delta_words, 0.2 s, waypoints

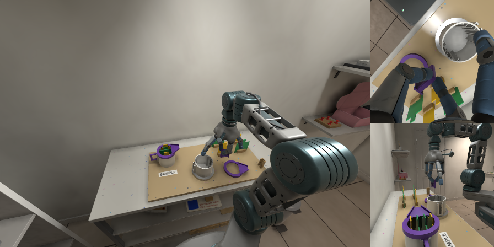R 180 478 448, 0 100 0, -21 0 98, 3, tips 0 -11 156, 98 0 155, 0 11 157, -98 0 155. Camera 1523, 0 58 81, 100 0 0

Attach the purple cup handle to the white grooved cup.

R left 55 up 1 near 6 tipaway 0 close 3t500518490i500500500m500473481r500500500
